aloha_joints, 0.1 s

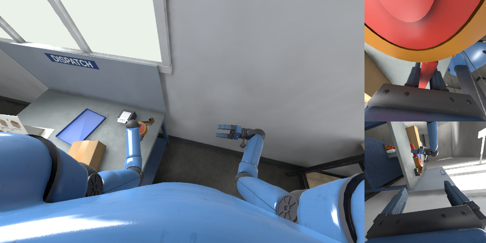R joints 26 12 75 80 -110 -6, 482 -182 286, 9 99 -14, 1 14 99, 94. L joints 21 6 82 -13 -96 146, 398 390 100, -21 16 -96, -24 -97 -11, 26. Torso joints 815. Base. Camera 100 8 967, 53 6 -85, 11 -99 0
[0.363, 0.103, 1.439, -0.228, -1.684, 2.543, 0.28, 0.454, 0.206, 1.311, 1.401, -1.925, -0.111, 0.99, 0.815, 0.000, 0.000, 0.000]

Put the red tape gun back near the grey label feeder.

[0.469, 0.206, 1.179, -0.207, -1.722, 2.643, 0.00, 0.456, 0.205, 1.312, 1.402, -1.928, -0.111, 0.99, 0.815, 0.000, 0.000, 0.000]
